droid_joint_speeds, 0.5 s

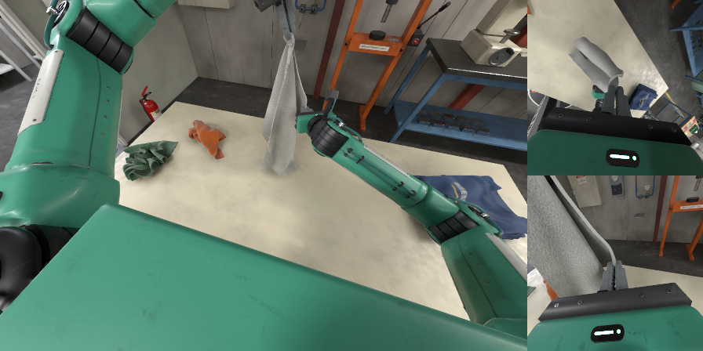R joints 58 22 -67 108 2 -59 60, 684 46 1124, 88 41 -24, 42 -91 1, 3. L joints 105 32 -72 84 99 -94 90, 661 123 1343, 25 -31 -92, 51 -77 39, 4. Torso joints 711. Base. Head 17 54. Camera 126 23 1492, 55 17 -82, 30 -95 0

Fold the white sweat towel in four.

[0.21, 0.28, 0.01, 0.14, 0.60, 0.08, -0.30, 0.97, 0.01, -0.01, 0.00, 0.04, -0.09, -0.03, -0.48, 0.96, -0.001, 0.000, 0.000, 0.000, 0.00, 0.00]
